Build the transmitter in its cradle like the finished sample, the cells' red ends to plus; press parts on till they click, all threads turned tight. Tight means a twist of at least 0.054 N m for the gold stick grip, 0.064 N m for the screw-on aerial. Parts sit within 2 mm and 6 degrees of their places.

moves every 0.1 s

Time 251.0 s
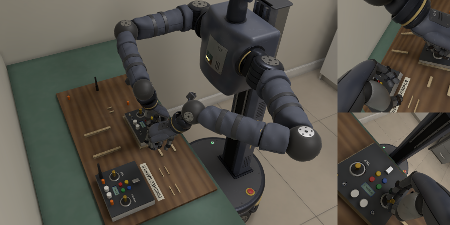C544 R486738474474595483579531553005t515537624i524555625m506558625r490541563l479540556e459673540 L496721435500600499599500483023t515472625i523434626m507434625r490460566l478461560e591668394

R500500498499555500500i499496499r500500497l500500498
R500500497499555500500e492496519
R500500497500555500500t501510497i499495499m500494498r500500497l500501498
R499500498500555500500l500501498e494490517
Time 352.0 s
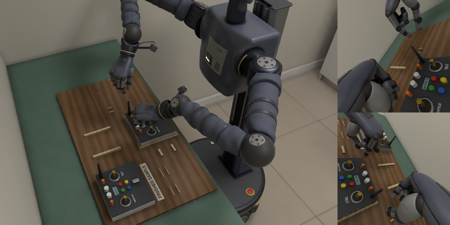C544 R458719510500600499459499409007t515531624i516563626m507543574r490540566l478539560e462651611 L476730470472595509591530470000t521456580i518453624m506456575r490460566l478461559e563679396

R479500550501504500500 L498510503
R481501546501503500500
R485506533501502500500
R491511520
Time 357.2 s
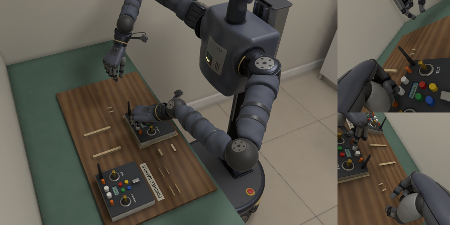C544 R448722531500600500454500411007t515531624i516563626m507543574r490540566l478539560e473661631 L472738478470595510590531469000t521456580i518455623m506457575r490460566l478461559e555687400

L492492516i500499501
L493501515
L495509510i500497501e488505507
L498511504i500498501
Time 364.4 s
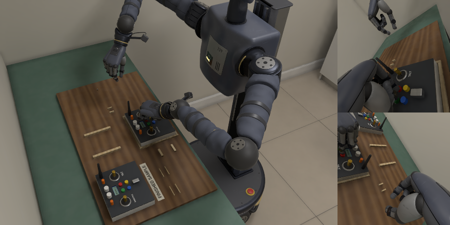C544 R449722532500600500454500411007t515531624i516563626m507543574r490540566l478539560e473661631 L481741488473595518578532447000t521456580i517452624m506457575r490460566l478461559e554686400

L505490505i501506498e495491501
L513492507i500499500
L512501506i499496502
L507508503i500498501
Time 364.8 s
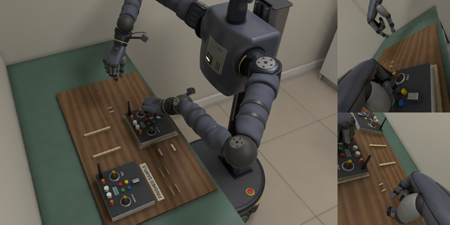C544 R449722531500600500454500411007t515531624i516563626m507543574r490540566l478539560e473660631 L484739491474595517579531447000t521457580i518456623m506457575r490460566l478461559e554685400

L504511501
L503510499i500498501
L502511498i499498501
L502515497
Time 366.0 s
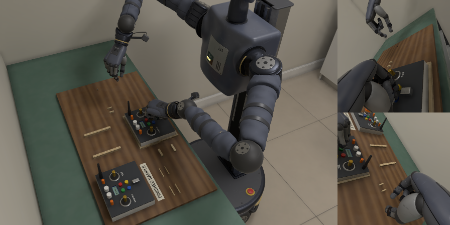C544 R449722532499600500454500411007t515531624i516563626m507543574r490540566l478539560e473660631 L487741491471594519577535447000t521456580i516447626m506456575r490460566l478461559e558690399

L500523497i501506498
L499522498
L497516500i501509497
L494509501
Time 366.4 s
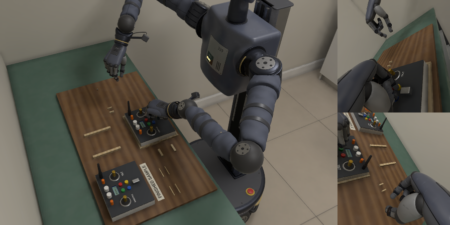C544 R449722532499600500454500411007t515531624i516563626m507543574r490540566l478539560e473660631 L487741490471594519577535447000t521456580i516446626m506457575r490460566l478461559e558690399

L493500502i502510497
L495493502i501507498e488486502
L498493501i501507497
Li500499500
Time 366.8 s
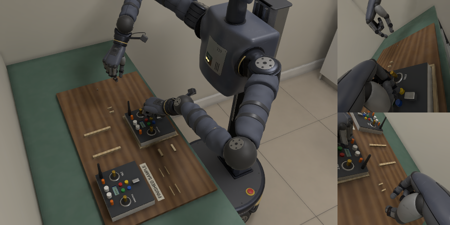C544 R448722531500600500454500411007t515531624i516563626m507543574r490540566l478539560e473661631 L485739491474595517579531447000t521456580i518456623m506457575r490460566l478461559e554686400

L501499500i500499500
hold
L500499499
L503498492
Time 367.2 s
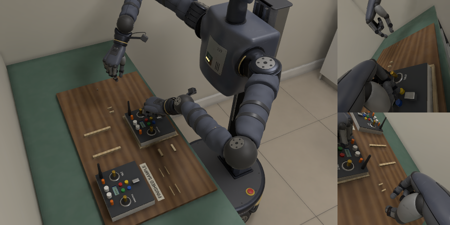C544 R448722531500600500454500411007t515531624i516563626m507543574r490540566l478539560e473660631 L485739491474595517579531447000t521457581i518456623m506457575r490460566l478461559e554685400

L507497485
L508503485
L506509490
L503511495
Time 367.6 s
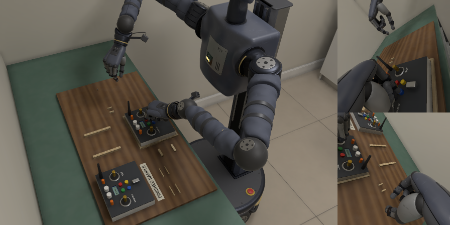C544 R449722531500600500454500411007t515531624i516563626m507543574r490540566l478539560e473660631 L488740486474595517579531447000t521457581i518456623m506457575r490460566l478461559e561684397

L501510498
L502511498i499498501
L502514497
L503519496
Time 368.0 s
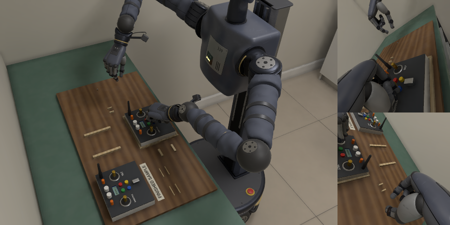C544 R449721532500600500454500411007t515531624i516563626m507543574r490540566l478539560e473660631 L489741485473595518578533447000t521457581i518454624m506457575r490460566l478461559e563686397

L502523496i499497501
L500524497i499496501
hold
L497523497i499497501
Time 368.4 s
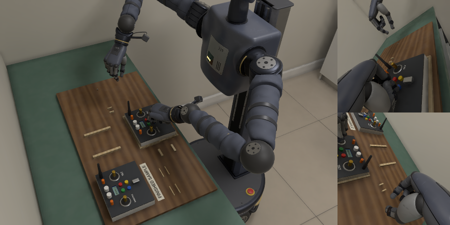C544 R449721532499600500454500411007t515531624i516563626m507543574r490540566l478539560e473660631 L490741485471594519577534447000t521456580i517451625m506457575r490460566l478461559e564687397

L497523496
L498523496
L499523496i500499500
L499523497
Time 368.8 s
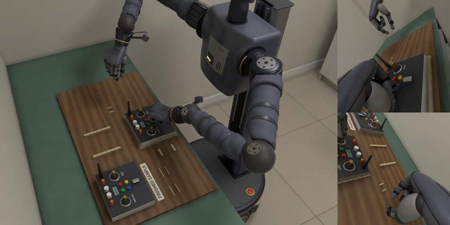C544 R449721532499600500454500411007t515531624i516563626m507543574r490540566l478539560e473661631 L490741484471594519577535447000t521456580i517448626m506457575r490460566l478461559e565687396

L498522499i500502499
L496517500i501506498
L494510501i501504499
L493501502i501504499
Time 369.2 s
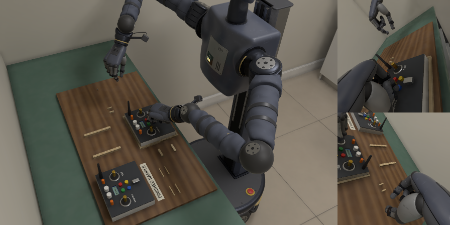C544 R449722531500600500454500411007t515531624i516563626m507543574r490540566l478539560e473661631 L489741485472594518578533447000t521456580i517451625m506457575r490460566l478461559e564687397

L493493501i500499500
L489491498i499500500e490486501
L487493495e492487501
L489501495i500502500e494495502
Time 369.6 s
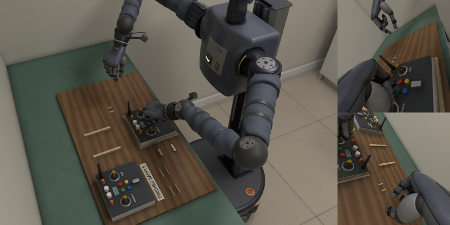C544 R449722531500600500454500411007t515531624i516563626m507543574r490540566l478539560e473660631 L485738484474595517579531447000t521456580i517452625m506457575r490460566l478461559e560682397

L493508496i500501500e497501501
L497511497
L501510498i500499500
L503511498
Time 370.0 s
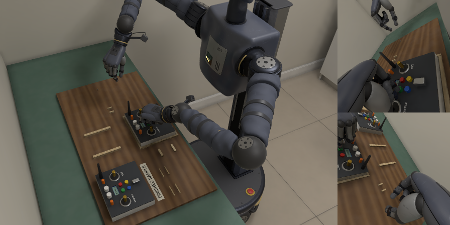C544 R449722531500600500454500411007t515531624i516563626m507543574r490540566l478539560e473660631 L483741483474595517579531447000t521456580i517452625m506457575r490460566l478461559e559683397

L503515497
L503520496
L503524496i501503499
L502524497
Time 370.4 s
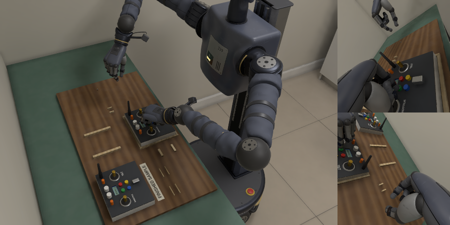C544 R449721532499600500454500411007t515531624i516563626m507543574r490540566l478539560e473660631 L484741482471594518577534447000t521456580i517448626m506457575r490460566l478461559e562685397

L500524498i501506498
L498524498
L498524496i501507498
L500524496i501507498
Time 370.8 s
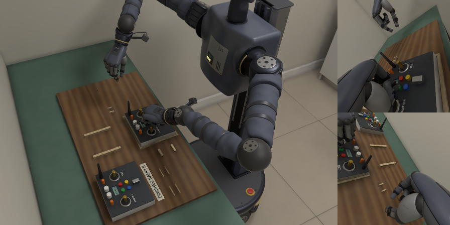C544 R449722532499600500454500411007t515531624i516563626m507543574r490540566l478539560e473660631 L484741482471594519577535447000t521456580i517448626m506457575r490460566l478461559e562685397

L501524495i501508497
L501523497i501508497
L500522499
L498516500i501508498
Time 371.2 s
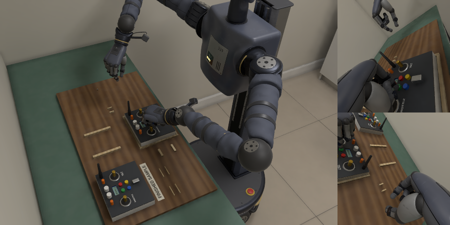C544 R449721532499600500454500411007t515531624i516563626m507543574r490540566l478539560e473660631 L485741482470594519577535447000t521456580i516447626m506457575r490460566l478461559e563685397

L496509501i502509497
L495501502
L496494502i502509497
L498493501
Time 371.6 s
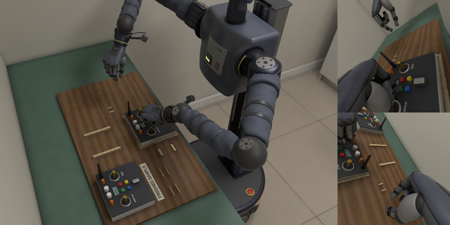C544 R448722531500600500454500411007t515531624i516563626m507543574r490540566l478539560e473661631 L483740483474595517579531447000t521456580i518455623m506457575r490460566l478461559e559683397

L500495500i499500500
Li499497501
hold
L500499500
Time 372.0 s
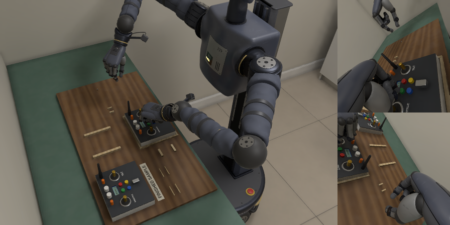C544 R449722531500600500454500411007t515531624i516563626m507543574r490540566l478539560e473660631 L483739483474595517579531447000t521456580i518455624m506457575r490460566l478461559e559682397

L501491497500499500500
L502483492499498499500
L503481479498495496500
L505482466497491494500e521470495
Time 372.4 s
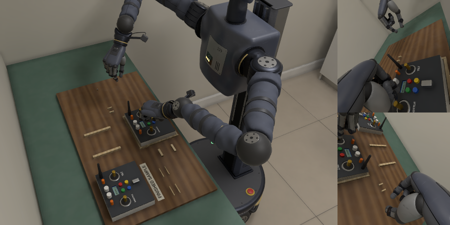C544 R449722531500600500454500411007t515531624i516563626m507543574r490540566l478539560e473660631 L484733478476596514582528450000t521456580i518455624m506457575r490460566l478461559e562676396

L507481458496489493500
L508480454496488492500
L508480452496487491500
L507480452496488491500
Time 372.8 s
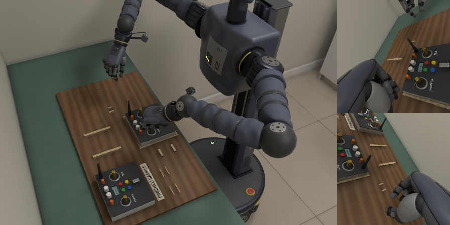C544 R449722531500600500454500411007t515531624i516563626m507543574r490540566l478539560e473660631 L488725458485599506592516464000t521456580i518455624m506457575r490460566l478461559e576665394

L507480453496488491500
L507481455497488491500
L506484463498491492500e516492501
L504489474499494495500
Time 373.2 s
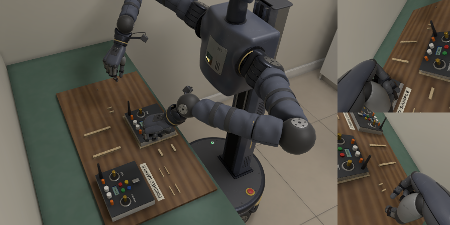C544 R449722531500600500454500411007t515531624i516563626m507543574r490540566l478539560e473660631 L491717439497600501598503480000t521456580i518455624m506457575r490460566l478461559e586661394

L501494487499496497500
hold
hold
L500501500
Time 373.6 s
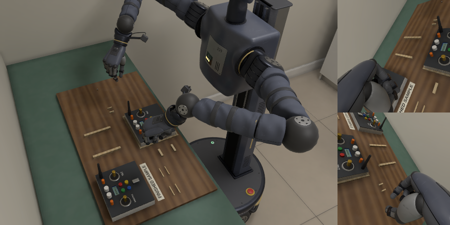C544 R449722531500600500454500411007t515531624i516563626m507543574r490540566l478539560e473660631 L492715436500600500599500483000t521456580i518455624m506457575r490460566l478461559e587660395

hold
hold
hold
hold
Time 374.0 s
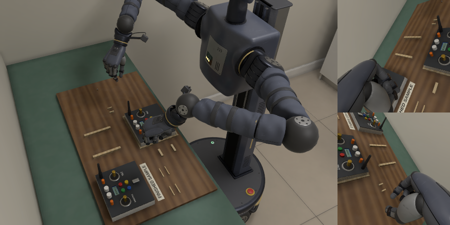C544 R449722531500600500454500411007t515531624i516563626m507543574r490540566l478539560e473660631 L492715436500600500599500483000t521456580i518455624m506457575r490460566l478461559e587660395

hold
hold
hold
hold
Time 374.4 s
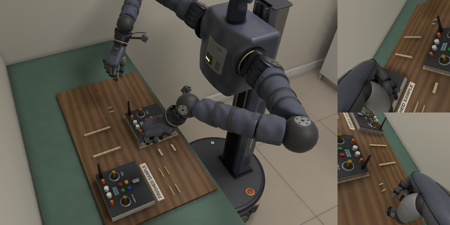C544 R449722531500600500454500411007t515531624i516563626m507543574r490540566l478539560e473660631 L492715436500600500599500483000t521456580i518455624m506457575r490460566l478461559e587660395

done
